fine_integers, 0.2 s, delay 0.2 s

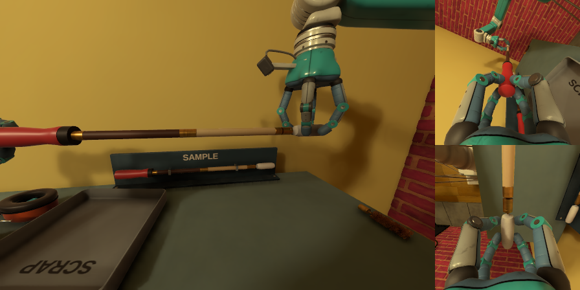R 410 -219 1057, -10 -1 -100, 71 -70 -6, 31, tips 0 -22 122, 23 0 123, 0 22 123, -22 0 123. L 407 263 1054, 0 -100 1, -93 0 -36, 21, tips 0 14 121, 15 0 121, 0 -20 122, -19 0 122. Base. Camera 169 -14 1093, 96 -14 -24, -15 -99 0
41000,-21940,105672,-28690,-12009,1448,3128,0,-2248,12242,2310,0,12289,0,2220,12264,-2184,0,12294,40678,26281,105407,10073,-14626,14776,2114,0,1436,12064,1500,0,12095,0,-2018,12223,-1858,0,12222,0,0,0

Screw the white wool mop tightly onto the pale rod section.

41235,-23379,109233,-26962,-14220,813,6184,0,-3631,12257,3810,0,12289,0,3720,12271,-3846,0,12306,40693,26362,105485,11090,-13184,13389,646,-200,-480,10753,-1800,-900,9395,-600,2471,7937,2342,-700,8422,0,0,0
